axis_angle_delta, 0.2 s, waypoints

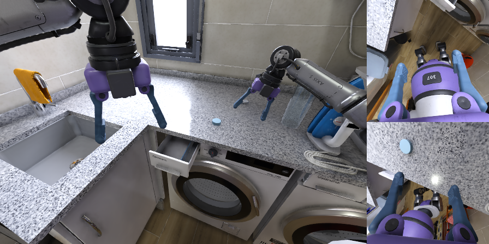R 497 -475 1002, 13 27 -95, -66 -69 -28, 100. L 375 -33 1139, 0 0 -100, 0 -100 0, 100. Camera 121 -34 1321, 75 -31 -58, -38 -92 0

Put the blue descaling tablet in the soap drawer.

right position: 4.0 2.4 -2.7; rotation: -0.89 0.37 -0.26 5.7
left position: 0.0 0.0 0.0; rotation: -0.34 0.94 -0.09 0.1
